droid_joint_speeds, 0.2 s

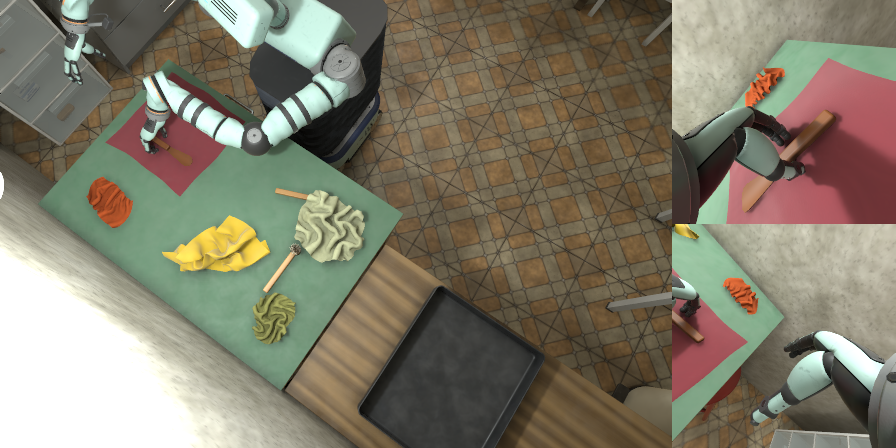R joints 113 107 -58 113 -114 93 -171, 566 -353 174, 0 1 -100, 100 1 0, 81, tips 13 -10 103, 18 89 104, 3 90 105. L joints 114 11 -62 75 85 -120 121, 606 -153 16, 0 0 -100, -100 -1 0, 36, tips 12 -15 105, 18 -63 105, 3 -63 106. Torso joints 36. Base. Camera 755 624 1245, -19 -15 -97, -58 82 -1

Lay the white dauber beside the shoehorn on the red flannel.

[0.00, 0.00, 0.00, 0.00, 0.00, 0.00, 0.00, 0.00, 0.000, 0.000, 0.000, 0.000, 0.000, 0.000, 0.000, 0.000, 0.000, 0.06, 0.02, 0.04, 0.00, 0.08, -0.06, 0.01, 0.55, 0.000, 0.000, 0.000, 0.000, 0.000, 0.000, 0.000, 0.000, 0.000, 0.000, 0.000, 0.000, 0.00]
